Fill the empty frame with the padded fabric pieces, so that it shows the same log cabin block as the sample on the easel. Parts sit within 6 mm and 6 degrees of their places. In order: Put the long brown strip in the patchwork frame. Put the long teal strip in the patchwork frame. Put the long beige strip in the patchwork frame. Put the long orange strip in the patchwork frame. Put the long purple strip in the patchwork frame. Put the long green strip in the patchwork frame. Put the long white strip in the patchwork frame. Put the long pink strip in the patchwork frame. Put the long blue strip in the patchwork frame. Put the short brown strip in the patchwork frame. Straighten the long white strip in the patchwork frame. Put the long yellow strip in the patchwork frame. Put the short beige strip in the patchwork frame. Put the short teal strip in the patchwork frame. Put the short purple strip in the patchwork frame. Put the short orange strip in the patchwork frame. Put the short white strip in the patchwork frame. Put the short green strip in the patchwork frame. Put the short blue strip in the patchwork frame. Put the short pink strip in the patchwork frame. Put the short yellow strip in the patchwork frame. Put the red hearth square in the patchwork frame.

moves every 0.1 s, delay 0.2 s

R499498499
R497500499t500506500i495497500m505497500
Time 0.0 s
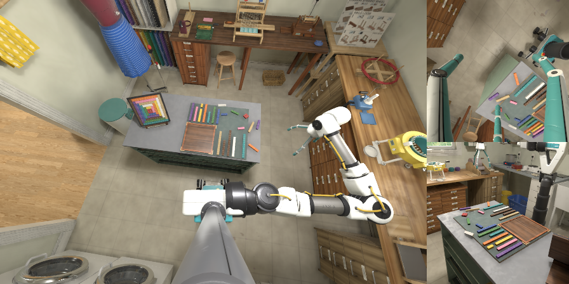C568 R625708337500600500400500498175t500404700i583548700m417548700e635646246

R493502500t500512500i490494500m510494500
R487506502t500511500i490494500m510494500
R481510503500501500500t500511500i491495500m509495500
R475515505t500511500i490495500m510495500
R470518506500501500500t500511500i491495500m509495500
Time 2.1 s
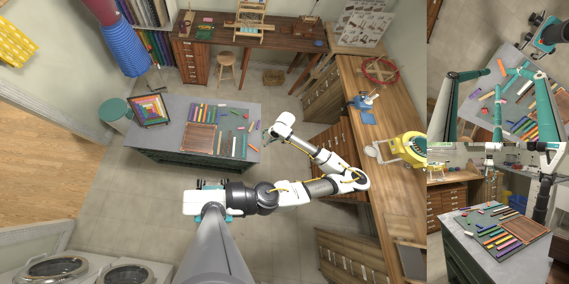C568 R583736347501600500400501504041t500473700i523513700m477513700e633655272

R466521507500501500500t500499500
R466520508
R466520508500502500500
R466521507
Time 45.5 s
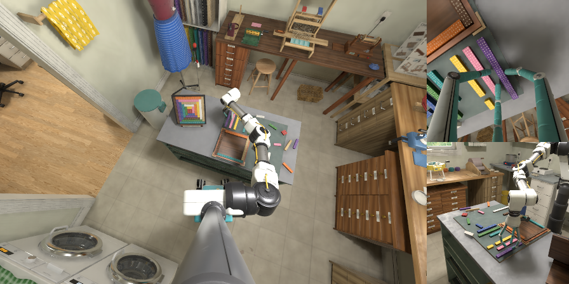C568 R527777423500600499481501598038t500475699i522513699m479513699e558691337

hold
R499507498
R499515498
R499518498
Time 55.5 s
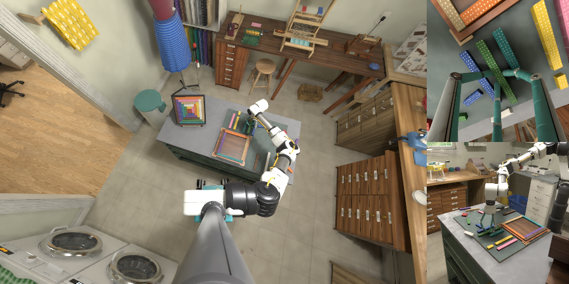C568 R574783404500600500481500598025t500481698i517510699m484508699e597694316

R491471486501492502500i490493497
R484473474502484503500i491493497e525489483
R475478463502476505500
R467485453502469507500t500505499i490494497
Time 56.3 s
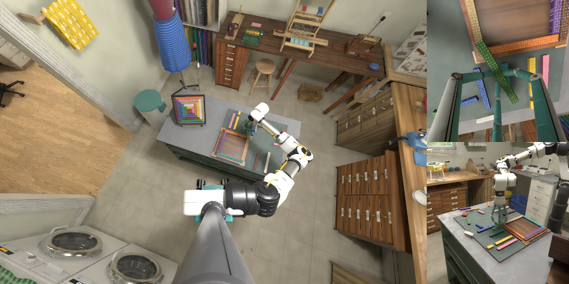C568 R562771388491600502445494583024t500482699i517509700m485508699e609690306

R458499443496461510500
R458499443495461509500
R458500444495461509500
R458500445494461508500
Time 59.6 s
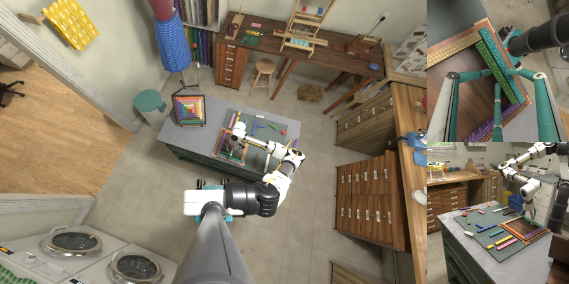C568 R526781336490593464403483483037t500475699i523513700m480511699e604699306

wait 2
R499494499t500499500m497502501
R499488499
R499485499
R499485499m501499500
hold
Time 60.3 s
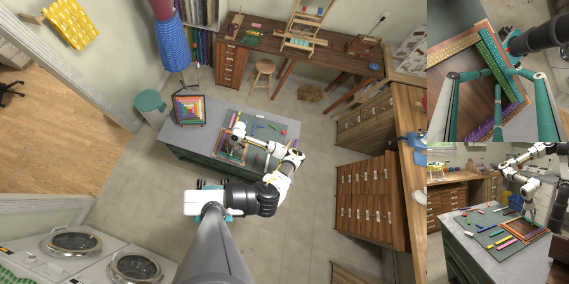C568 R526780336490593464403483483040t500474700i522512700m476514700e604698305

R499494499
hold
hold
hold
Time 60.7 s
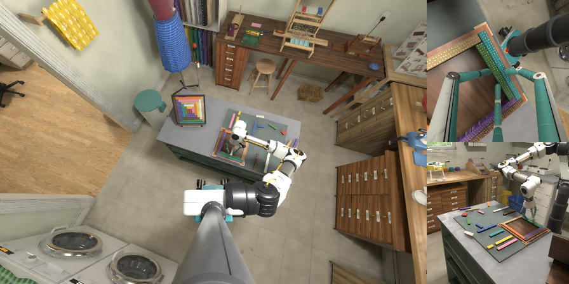C568 R526776336490593464403483483039t500474700i522512700m477513700e605697306

R506495498501501500500
R515492496502503499500
R530491492504507498500
R544492488506510498500
R557494484508512497500
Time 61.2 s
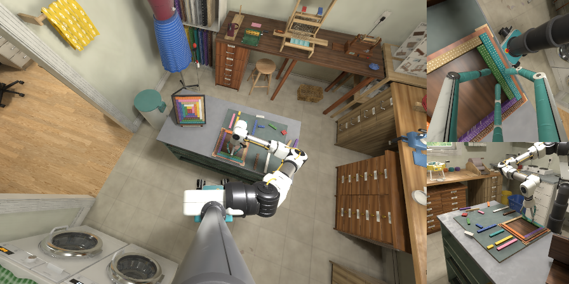C568 R528775335490593465403483484039t500474700i522512700m477513700e607696304

R565496482509514496500
R569497481510515495500
R570497482510515495500
R570497481510515494500
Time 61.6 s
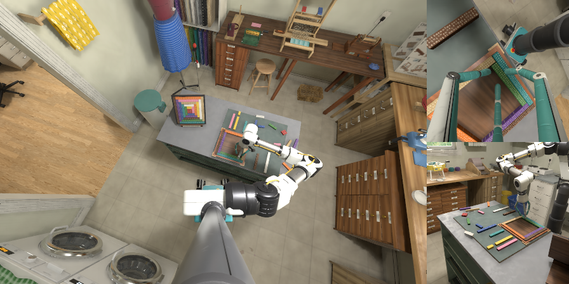C568 R545774332489596474401487495039t500474700i522512700m477513700e620687291

R570498481509515494500
R570499481509515493500
R569500482509515493500
R564502483508514493500
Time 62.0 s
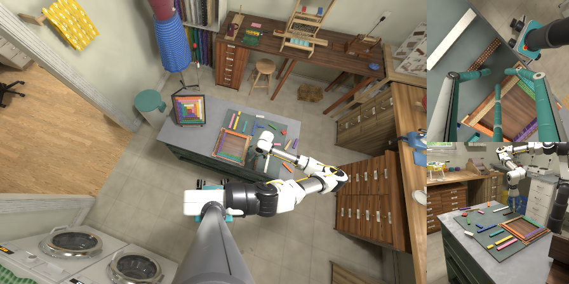C568 R565774328490598485401492509039t500474700i522512700m477513700e631671273

R557504485507513494500
R543506488505510495500
R530507492504507496500
R516506495
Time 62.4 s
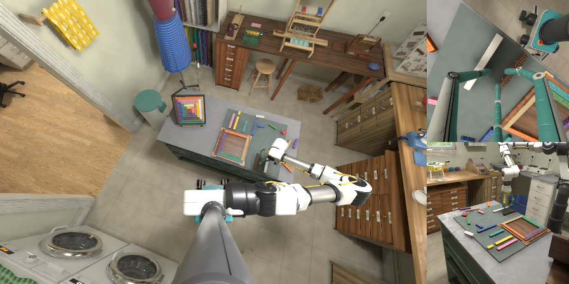C568 R587774324496600496403497525039t500474700i522512700m477513700e635655260

hold
hold
R499499498500500500500
hold
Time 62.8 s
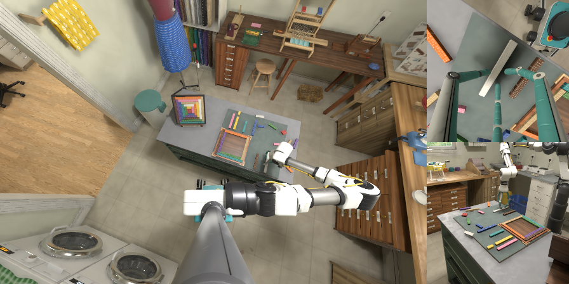C568 R597777322500600500405500532039t500474700i522512700m477513700e635650257

hold
R499507499
R499515499
R499518498
R499514498
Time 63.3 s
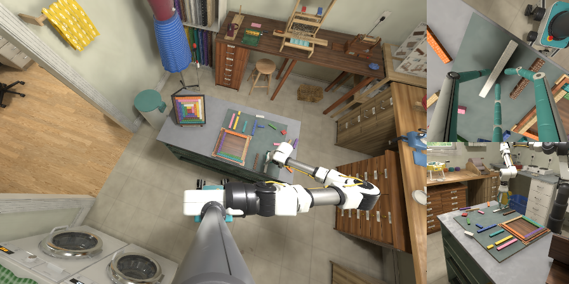C568 R598778322500600500405500533039t500474700i522512700m477513700e635651257

R499508499
hold
hold
Rt500503500i497499500m503498500
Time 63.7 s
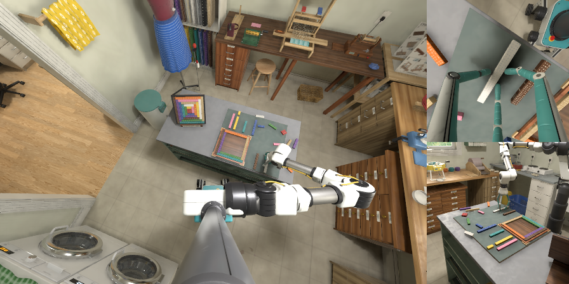C568 R598783321500600500405500532039t500474700i522512700m477513700e635654259

Rt500505500i495498500m505497500
Rt500505500m505497500
Rt500505500i496497500m505497500
Rt500501500i499499500m502499500
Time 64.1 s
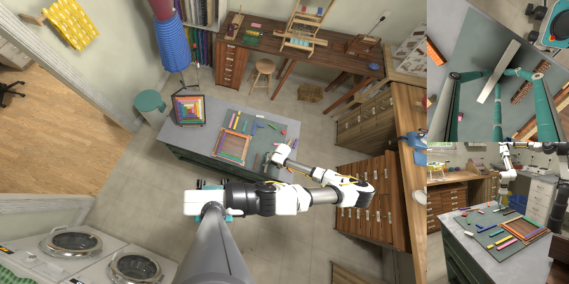C568 R598783321500600500405500532031t500478700i519511700m481511700e635654259

Rt500505498i494496498m506496497
R499497499t500507498i492495497m509495497
R499492499t500507498m507495497
R498484500t500508498
R493477503499500499500i498495499m501495499
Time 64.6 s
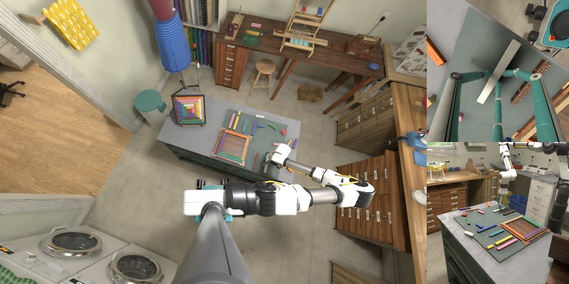C568 R598783321500600500405500532023t500480699i514509699m487509699e635654259

R485472507498500497500t500507498i500495499m500494499
R473474515497500495500
R461478523496500493500t500507498i496496499m505496499
R450485530495499491500e488556544
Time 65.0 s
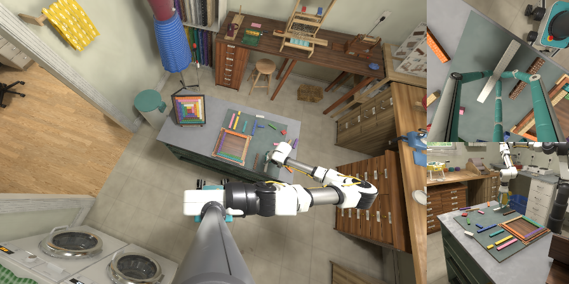C568 R596777322501600499405501533019t500481699i511508698m489508698e635652259

R443490534494499489500
R439494537494499488500
R437496538494499487500
R436498538495500487500
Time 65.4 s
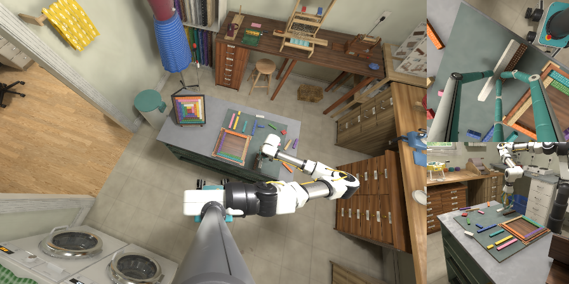C568 R583772331509599494406511532017t500482699i510508698m491508698e632668270

R437501537495500487500
R441504534495499488500e443533569
R448507530495499490500e447515564
R460509523497499492500e460500551
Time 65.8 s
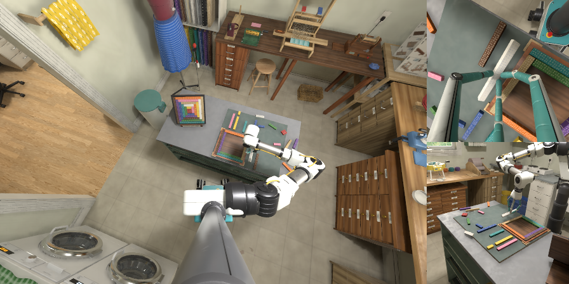C568 R564771342523597487408526530016t500482699i510508698m491509698e617690294

R473510516498500494500e472494536
R485507508e485494520
Re495495508
R497501500
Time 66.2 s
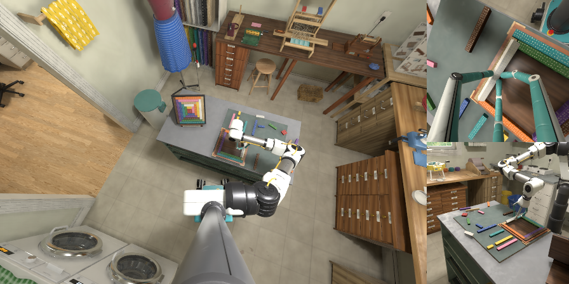C568 R551774350533593483411537528016t500482699i510508698m491509698e602693312

hold
hold
hold
R499503499501500500500
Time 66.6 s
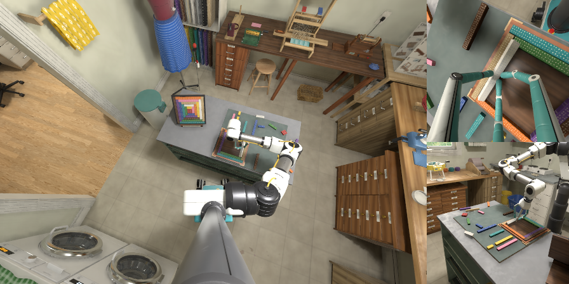C568 R549776351534592483412538528016t500482699i510508698m491509698e600693315

R499507500502500500500
R500507501
R501505502
R501504500502500499500
R501505498504500499500
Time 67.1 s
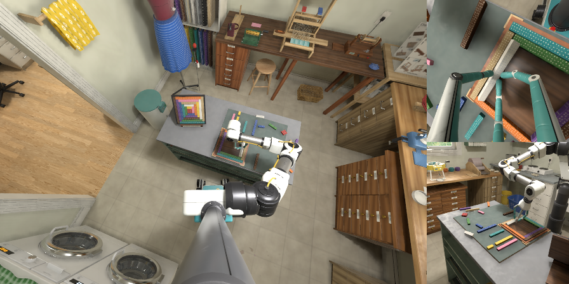C568 R549778352534593484412537529016t500482699i510508698m491509698e600693314

R501506497505500498500
R501505497i498496499
R501503498503500499500t500503499i501498499m498497499
Rt500497501i508502501m492501501
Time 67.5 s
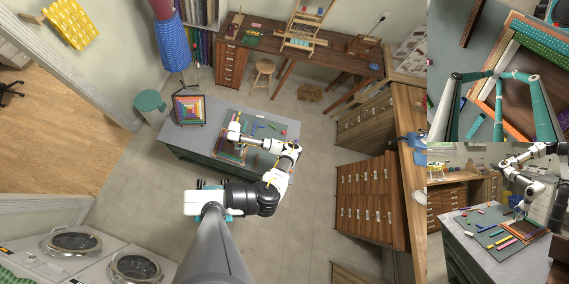C568 R550780352535593487412537530016t500482699i510508698m491509698e600694313

R500500499t500493501i512504502m488504502
R499500499t500493501i511504502m488504502
Rt500496500
Rm498501500
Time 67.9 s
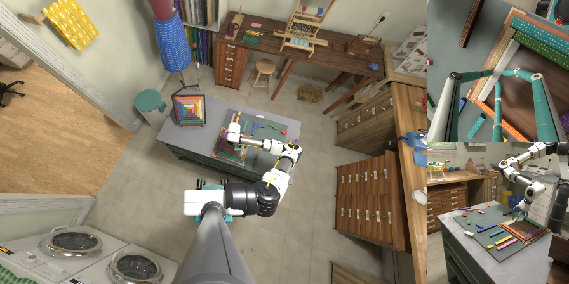C568 R550780352535593489412537531032t500477700i519511699m482511700e601695313

hold
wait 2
R499492499
R499486500
R498482507500503501500
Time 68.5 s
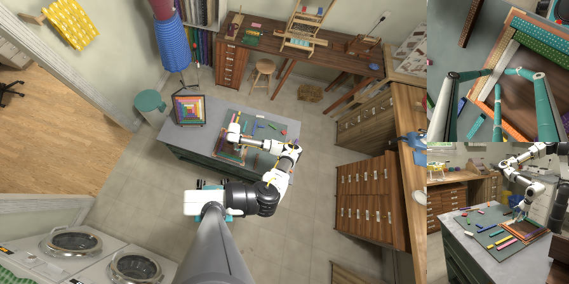C568 R550781352535593489412537531039t500474699i522512700m478513700e601695313

R496483516501508502500
R493486532502515505500
R489489546503522507500
R487491560505528509500
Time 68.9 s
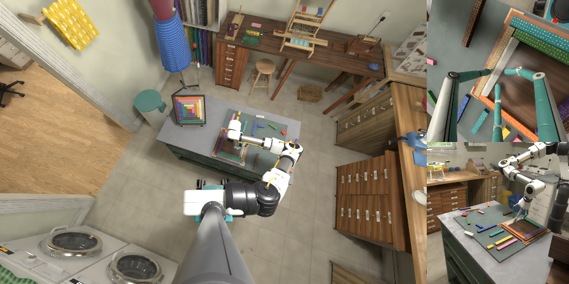C568 R550776355534593488413536535039t500474699i522512700m478513700e601693314

R485493569507532510500
R484495573509535510500e474499522
R483497574510536510500e471499522
R483498574511536509500e468499523
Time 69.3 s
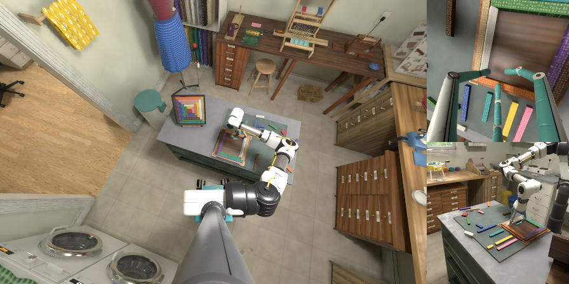C568 R545774374520597485426525562039t500474699i522512700m478513700e595693319

R483499572512535508500
R484502567512532506500
R485504559511529504500
R488507545509522503500
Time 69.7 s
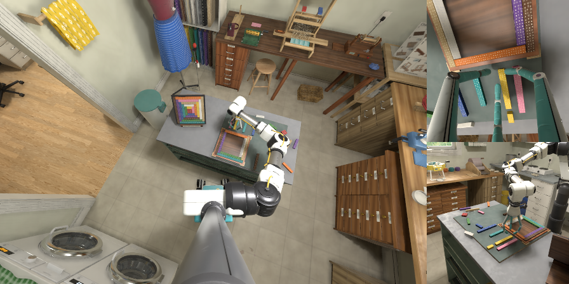C568 R538774399505599490455511589039t500474699i522512700m478513700e584692327

R492508530507516502500
R496506516
R498502507
hold
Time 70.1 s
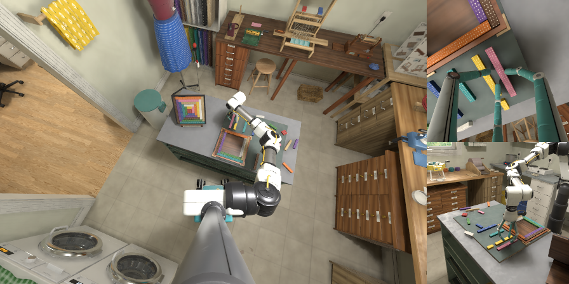C568 R535776414500600498478502598039t500474699i522512700m478513700e574693331

hold
hold
hold
R499507499
R499515499
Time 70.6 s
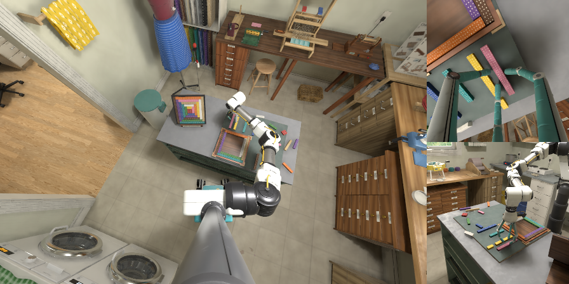C568 R534777416499600500480500598039t500474699i522512700m478513700e573693332

R499518498500500499500
R499514499t500503500i497499500m503498500
R499507499t500505500i495498500m505497500
Rt500505500i495498500m505497500
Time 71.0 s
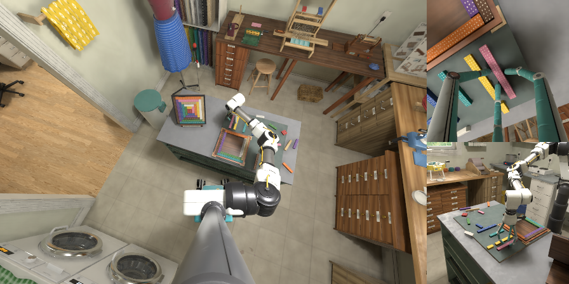C568 R534781415500600500480500598038t500474699i522512700m478513700e571695331

R499500499t500505500i495497500m505497500
Rt500501500i499499500m502499500
Rt500504499i494496498m506497498
R499498498t500506498i490495497m509496497
R499492498i490495497m508496497
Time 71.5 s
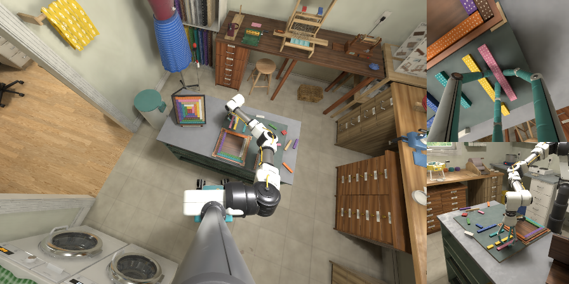C568 R534783416500600500480500598027t500480700i518510700m483509700e570696332

R499485498t500506499i489494497m508497498
R499476495500496499500i489493496m507500498
R499472491500491498500t500504499i491493497
R499473483500481495500e519489497
